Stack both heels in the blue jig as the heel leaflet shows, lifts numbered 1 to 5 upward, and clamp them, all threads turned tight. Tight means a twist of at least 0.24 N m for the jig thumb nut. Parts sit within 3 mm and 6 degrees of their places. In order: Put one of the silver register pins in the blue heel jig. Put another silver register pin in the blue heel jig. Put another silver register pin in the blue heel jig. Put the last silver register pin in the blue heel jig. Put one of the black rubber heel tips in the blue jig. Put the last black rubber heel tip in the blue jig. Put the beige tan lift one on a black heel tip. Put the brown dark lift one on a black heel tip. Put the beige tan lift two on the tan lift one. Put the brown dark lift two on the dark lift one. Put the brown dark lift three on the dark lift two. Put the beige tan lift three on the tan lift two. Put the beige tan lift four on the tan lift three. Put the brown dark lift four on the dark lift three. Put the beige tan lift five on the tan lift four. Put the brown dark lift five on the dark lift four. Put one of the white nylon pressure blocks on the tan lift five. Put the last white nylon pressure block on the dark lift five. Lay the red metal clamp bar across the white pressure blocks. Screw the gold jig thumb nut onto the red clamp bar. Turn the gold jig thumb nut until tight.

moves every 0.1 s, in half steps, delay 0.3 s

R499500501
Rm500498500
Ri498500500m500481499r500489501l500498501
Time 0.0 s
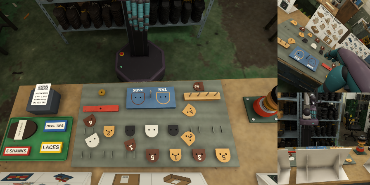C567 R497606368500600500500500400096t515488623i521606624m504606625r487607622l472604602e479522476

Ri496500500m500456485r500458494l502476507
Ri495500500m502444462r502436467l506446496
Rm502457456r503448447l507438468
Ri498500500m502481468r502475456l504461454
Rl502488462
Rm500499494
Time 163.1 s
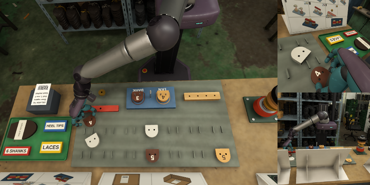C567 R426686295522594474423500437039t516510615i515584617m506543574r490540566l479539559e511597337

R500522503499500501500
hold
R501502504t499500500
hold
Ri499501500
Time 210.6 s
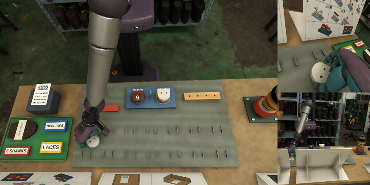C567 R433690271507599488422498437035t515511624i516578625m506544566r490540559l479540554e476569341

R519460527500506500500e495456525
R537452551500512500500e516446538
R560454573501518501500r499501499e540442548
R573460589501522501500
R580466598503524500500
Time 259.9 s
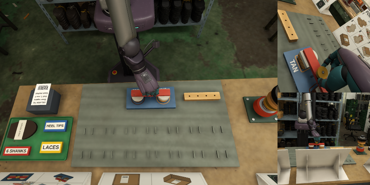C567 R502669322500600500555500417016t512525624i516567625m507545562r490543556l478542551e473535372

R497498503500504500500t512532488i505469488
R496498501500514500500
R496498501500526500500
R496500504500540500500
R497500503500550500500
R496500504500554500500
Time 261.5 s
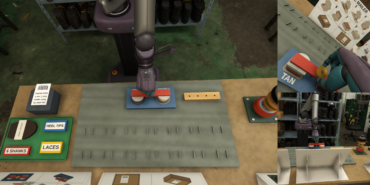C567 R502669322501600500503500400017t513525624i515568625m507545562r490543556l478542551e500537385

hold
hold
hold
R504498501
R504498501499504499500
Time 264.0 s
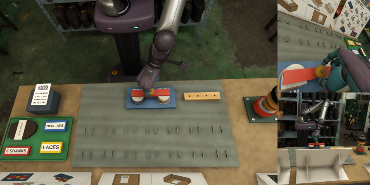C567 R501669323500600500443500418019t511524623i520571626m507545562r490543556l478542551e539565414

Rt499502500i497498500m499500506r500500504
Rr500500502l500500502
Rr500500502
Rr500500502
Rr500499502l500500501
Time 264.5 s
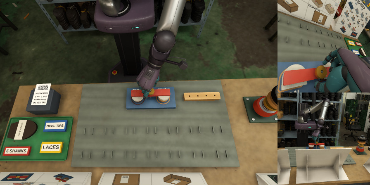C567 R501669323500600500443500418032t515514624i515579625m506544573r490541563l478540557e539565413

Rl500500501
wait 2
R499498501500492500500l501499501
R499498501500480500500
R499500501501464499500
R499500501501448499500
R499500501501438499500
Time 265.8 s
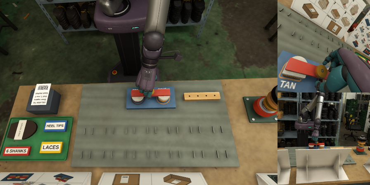C567 R501670322499600501484501401031t515515624i515579625m506544574r490540566l479539560e508539389

R504496501500428497500
R503498503501428496500
R500500503503430497500
R499500501503432497500
R499500501501446499500e371524463
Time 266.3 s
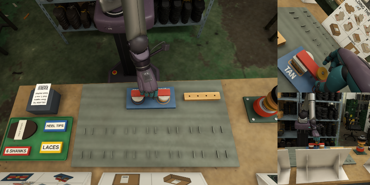C567 R503669322500600500540500409031t515515624i515579625m506544574r490540566l479539560e478535374

R497500500500462497500
R497502503501472499500
R499502504501478499500e416530482
R497500500500480500500e426530486
R499498499499480499500e467516490
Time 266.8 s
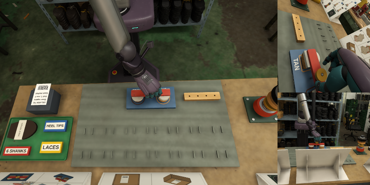C567 R503669322501600501575500434031t515515624i515579625m506544574r490540566l479539560e451539367

R499498499499476499500
R503500500499462499500
R503500503500450500500
R501500504501454501500
R499500504501464501500t500502500
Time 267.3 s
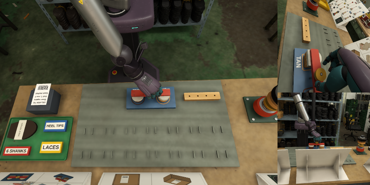C567 R503668321501600501586499449031t515515624i515579625m506544574r490540566l479539560e446541365

hold
hold
R499498501500498500500t500502500
hold
hold
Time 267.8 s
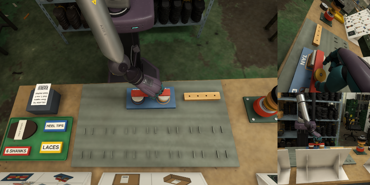C567 R503669321500600501597500474032t515514624i515579625m506544574r490540566l479539560e454541363

hold
Rt500502500
hold
R501498501
hold
hold
Rt500503500
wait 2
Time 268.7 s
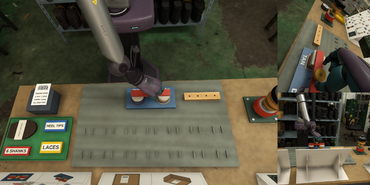C567 R504669321500600501597500474032t515514625i515579625m506544574r490540566l479539560e454541363

Rt500497500i500506500
Rt500496500
Rt500495500
Ri500501500
hold
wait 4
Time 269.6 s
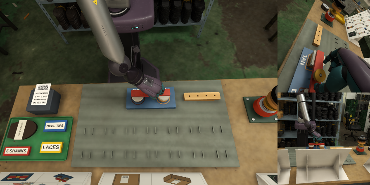C567 R504669321500600501597500475040t515509625i515584625m506544574r490540566l479539560e454541363

hold
Re484504499
Re469510497
Re458512495
Re458514495
R499492501e465508499
R499478501e486494514
R499460504500504500500e503474531
R500446508500514500500
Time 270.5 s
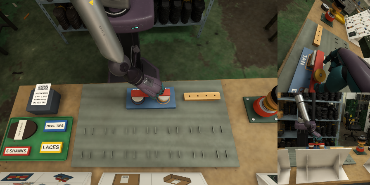C567 R504669321500600501597500475040t515509625i515584625m506544574r490540566l479539560e446543363

R502446516500526500500
R502458521500536500500
R502470524500542500500
R502478524499546501500
R502480524499546501500
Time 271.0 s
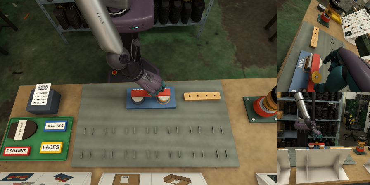C567 R504659323500600501593500464040t515509625i515584625m506544574r490540566l479539560e448535373

R500482525499546501500
R500480525500546500500e455500526
R500480525500546500500e452504520
R500480525500546500500e468502519
R503480525499546501500e489494520
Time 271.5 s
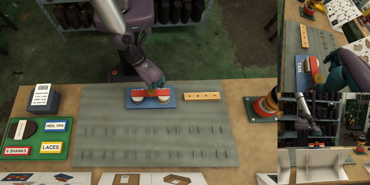C567 R505654328500600501575500434040t515509625i515584625m506544574r490540566l479539560e444532381

R503480525499546501500e510488524
R503480525499546501500e527482527
R503482525500546500500e536478529
R503482525500546500500e538480529
R502482524500544500500e540482528
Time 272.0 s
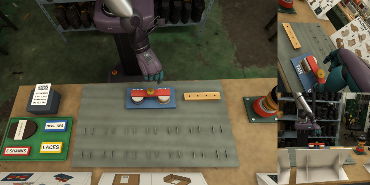C567 R505650333500600500546500411040t515509625i515584625m506544574r490540566l479539560e442530387

R502480524499544501500e537484525
R500482523499540501500
R502486518500530500500
R499492513500520500500
R499496507
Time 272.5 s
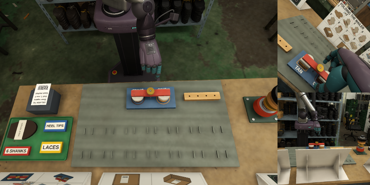C567 R506646338500600500512500401040t515509625i515584625m506544574r490540566l479539560e450526393

hold
hold
R496502496500496500500t500503500i500497500
R496508490500490500500t500505500i500495500
R493516479500478500500
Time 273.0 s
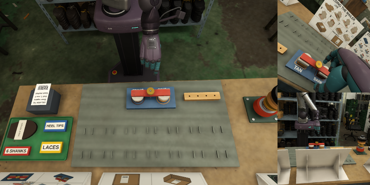C567 R506644340500600500500500400040t515509625i515584625m506544574r490540566l479539560e452526394

R491522472500470500500t500504500i500495500
R490526468500464500500t500503500
R490528468500462500500t500503500
R488528466499462499500t500503500i500496500
R488528466499462499500t501511498i501488498m500500498r500500498l500501498
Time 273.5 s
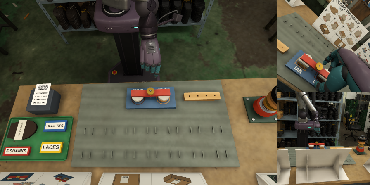C567 R505648336499600500515500401032t515514625i515578625m506544574r490540566l479539560e448528388

R488528466500462500500t500504499i500495499m501500500r500500499l500501500
R491528466500462500500t500499500i500503500m500500501r499500500
R491530466500462500500i499507501r500500501l500500501
R490534468499464499500
R491544477499474499500
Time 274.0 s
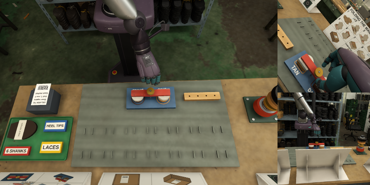C567 R503654328499600500543500410019t516522623i516570624m506544573r490540565l479539559e439535378

R494552489499486499500
R497550497500494500500
R499542501500498500500
R499524501
R500510503
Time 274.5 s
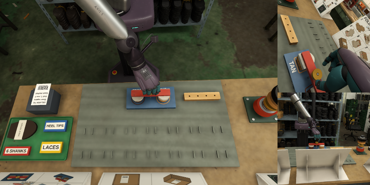C567 R502664322500600500561500421027t515518624i515576625m506544574r490540566l479539560e429547366

hold
hold
hold
Rt500506500i500495500
hold
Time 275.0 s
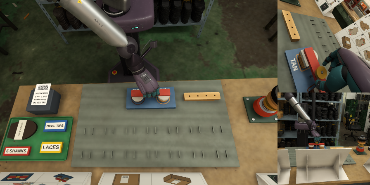C567 R502669322500600500562500421027t515518624i515576625m506544574r490540566l479539560e427552363

Ri500495500
Rt500499500i500495500
Rt500499500i500495500
Ri500495500
Rt500506499i500495499
R499500504500502500500t501519496i502483495m500500497r500500498l500500498
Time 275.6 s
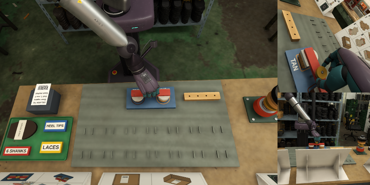C567 R502669322500600500562500421021t515521625i515569626m506544574r490540566l479539560e427552363

R497500503500512500500t502530491i504473490r500500497
R497500503500524500500t503532489i505469487m500500497l501500497
R497498503500540500500t504532489i505468487m500500497r500500497
R497498503500550500500m500500497r500500497l501501498
R496498501500556500500t507532489m500500497l500500498
R496500501500558500500t509532489i503469487m500500497r500500497l500500498
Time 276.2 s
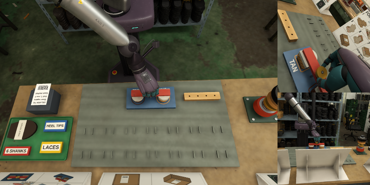C567 R502669322500600500551500414016t512524624i516568625m506544571r490540563l479539557e426554362

R496500501499560501500t512532489m500500497l500500498
R494498503499560501500
R493498501499554501500t518532489m500500497r500501498l500501498
R497498503500542500500
R501498504501526501500
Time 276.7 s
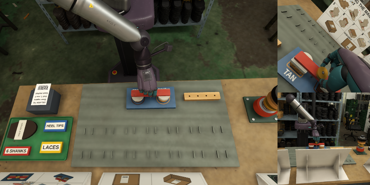C567 R502669322500600500509500400015t506525623i518567625m506544566r491540559l479540554e431557355

Rt518532488m500501498r499501498l500501498
hold
Rt518532488
Rr500502499
R500500503500504500500
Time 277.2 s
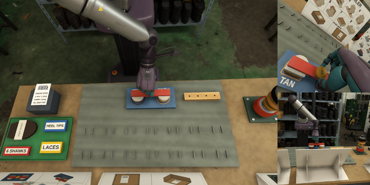C567 R501669322500600500490500400016t509525624i518567625m506545563r490541556l478542551e436558352

R500500503500518500500
R500500503500536500500
R499500504500548500500t517533487
R504498504500548497500
R507498501499534499500
hold
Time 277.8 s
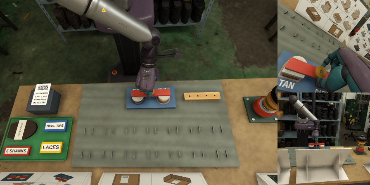C567 R500669322499600500474500404015t513525624i517567625m506545562r490543556l478542551e440558350

hold
R514498497t515530488i504472489
hold
Rt512523493i503479493
Rt504508498i501493498
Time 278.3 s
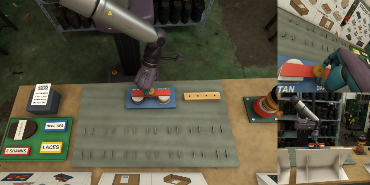C567 R499669323499600500459499409013t514527623i516565625m506545562r490543556l478542551e443559349

Rt500499500i501501500
Rt501497500i501503500
Rt502495500i501504500
Rt504489500i501510500m500499505r500498504l500499504
Rt503489500i500512500m500499506l500499503
Rt502494501i500508500m500500506r500498507l501498506
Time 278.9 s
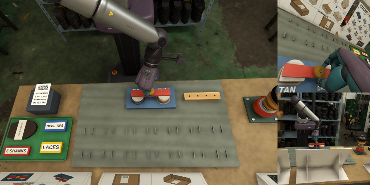C567 R501669322499600500459499409019t512523624i515570625m506545562r490543556l478542551e444560348

Ri499501500m500500506l500500503
Rt500502500m500500506r500500504l500500503
Rt500502500r500500502l500500502
Rr500500502
Rr500500502
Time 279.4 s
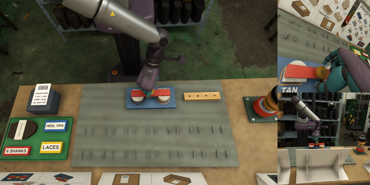C567 R502669322500600499460499409033t515514624i515579625m506544571r490541563l478540556e444560348

Rl500500501
hold
hold
Rl501499501
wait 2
R499486501500498500500
R499474501500496500500
R499474501500488500500
R497484503500480500500
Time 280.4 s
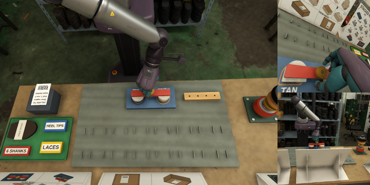C567 R501669322500600499460499409031t515515624i515578625m506544574r490541566l479539560e443559349

R499492501500474500500
R499494501501474499500e472496514
R499494501501474499500
R499494501500472500500
R499494501500472500500
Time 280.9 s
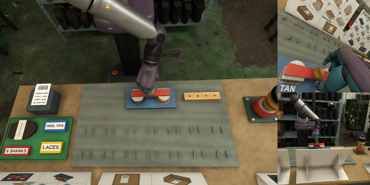C567 R502665322500600500472500404031t515515624i515578625m506544574r490541566l479539560e439555353

R499494501500472500500
R500496503499472499500
R499496501499472499500
R499494501499474499500
R499494501500474500500
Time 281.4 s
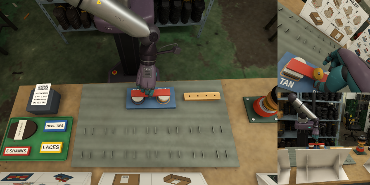C567 R502664322499600500493500400031t515515624i515578625m506544574r490541566l479539560e434554357

R500494503500474500500
R500496503500472500500
R499496501500472500500
R499494501500472500500
R499494501500474500500
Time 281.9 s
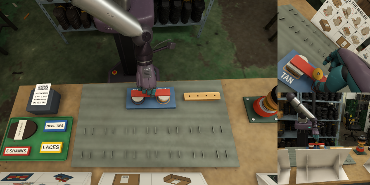C567 R502663322500600500514500401031t515515624i515578625m506544574r490541566l479539560e430552361

R500494500499474499500
R499496501499478499500
R499496501501482499500
hold
R499498501500496500500
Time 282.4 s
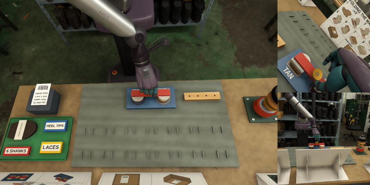C567 R502662322500600500535500406031t515515624i515578625m506544574r490541566l479539560e426551364

hold
hold
hold
hold
hold
